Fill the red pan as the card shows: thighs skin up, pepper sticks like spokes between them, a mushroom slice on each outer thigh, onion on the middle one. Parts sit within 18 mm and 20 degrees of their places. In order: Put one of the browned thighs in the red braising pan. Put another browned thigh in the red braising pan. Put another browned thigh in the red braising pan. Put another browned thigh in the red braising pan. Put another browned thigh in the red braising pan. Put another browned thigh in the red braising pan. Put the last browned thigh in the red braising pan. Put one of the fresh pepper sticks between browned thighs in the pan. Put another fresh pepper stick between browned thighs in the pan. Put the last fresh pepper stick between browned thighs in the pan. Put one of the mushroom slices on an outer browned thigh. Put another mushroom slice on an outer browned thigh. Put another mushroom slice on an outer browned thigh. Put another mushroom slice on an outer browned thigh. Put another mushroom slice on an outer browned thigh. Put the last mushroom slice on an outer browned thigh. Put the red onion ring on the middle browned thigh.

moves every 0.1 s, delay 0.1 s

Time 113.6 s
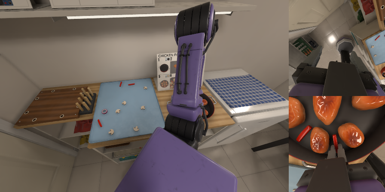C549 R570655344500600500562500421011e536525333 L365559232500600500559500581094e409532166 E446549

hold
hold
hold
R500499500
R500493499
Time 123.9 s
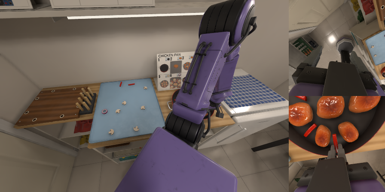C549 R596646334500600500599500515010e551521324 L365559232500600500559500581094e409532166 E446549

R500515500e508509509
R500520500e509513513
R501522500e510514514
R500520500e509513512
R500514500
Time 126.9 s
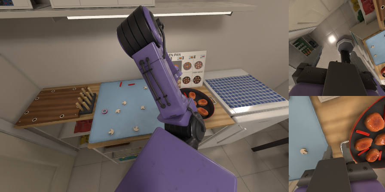C549 R537639368500600507600499507033e495527318 L365559232500600500559500581094e409532166 E446549

R434499537e475515491
R435499536503502501500e476516493
R435499536503502501500e478518496
R435499536503502501500e480520498
R435499537503502501500e482521501
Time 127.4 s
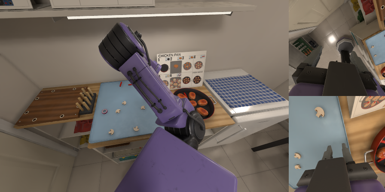C549 R511639382501600510600499504033e485534315 L365559232500600500559500581094e409532166 E446549

R434499537503502501500e483523504
R435499537502503501500e485524507
R435499536502503501500e487526509
R435499537503502501500e489528512
R435499537503502501500e491530515
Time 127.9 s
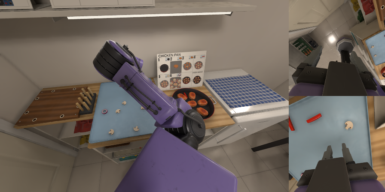C549 R485639397501599512600499500033e479544318 L365559232500600500559500581094e409532166 E446549

R435499537503502501500
R436499537503502501500
R437501537503502501500
R439505535503502501500
R450514529503502501500
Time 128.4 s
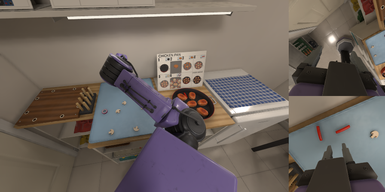C549 R459639412501599515600499498033e478559328 L365559232500600500559500581094e409532166 E446549

R463522522503502501500
R478523514
R489519508
R496511504
R499505502
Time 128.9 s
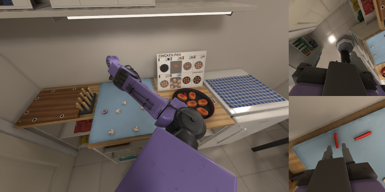C549 R446647418501599517600500496033e482573336 L365559232500600500559500581094e409532166 E446549

hold
hold
hold
R501504500500501500500
R502509500500502500500
R503516499500503500500
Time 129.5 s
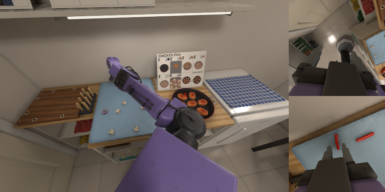C549 R446649419501598517600500495033e482574336 L365559232500600500559500581094e409532166 E446549

R503519499
R502517499500502500500
R502513500
R500507500
R500504500
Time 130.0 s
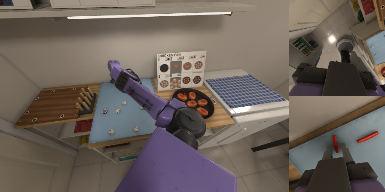C549 R447655418501598517600500492033e482578336 L365559232500600500559500581094e409532166 E446549

hold
R500501500
hold
R500500500500500500475
hold
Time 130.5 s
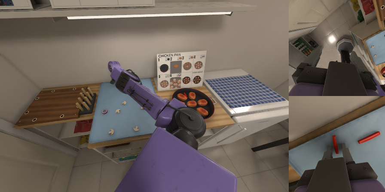C549 R447656418501598517600500492033e482578337 L365559232500600500559500581094e409532166 E446549

hold
hold
R501496500
R501490500500500500497
R502477499500499500500e494485493
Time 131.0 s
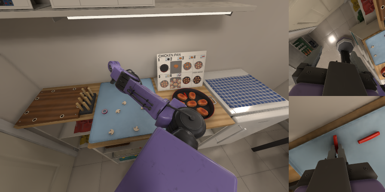C549 R447655418501598517600500492011e482577336 L365559232500600500559500581094e409532166 E446549

R506462497500497500500
R518455494500493500500
R535459489500486500500
R551471484500480500500
R560484481500476500500
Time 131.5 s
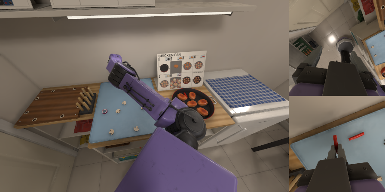C549 R456640416498598518600501505010e479560329 L365559232500600500559500581094e409532166 E446549

R563494480499475499500e508457485
R564499480499474499500e513463491
R564501480499474499500e517467496
R565501480500474499500e523467500
R564501479500474500500e527469504
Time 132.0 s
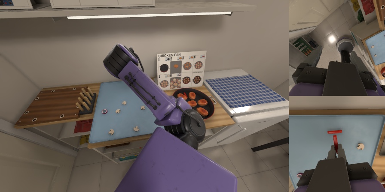C549 R482638408493598516592500540010e485544325 L365559232500600500559500581094e409532166 E446549

R565501480500474500500e531471506
R564501480499474500500e533474508
R564500481500474499500
R563500481500474499500
R563500481500474499500
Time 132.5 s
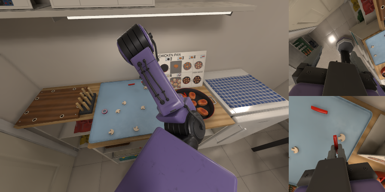C549 R508638400487598513571500570010e498533329 L365559232500600500559500581094e409532166 E446549

R564501482499474500500e541486512
R564501483499474500500e541490512
R564501484500474500500e541492511
R564500485500474500500e541494510
R565500485500474500500
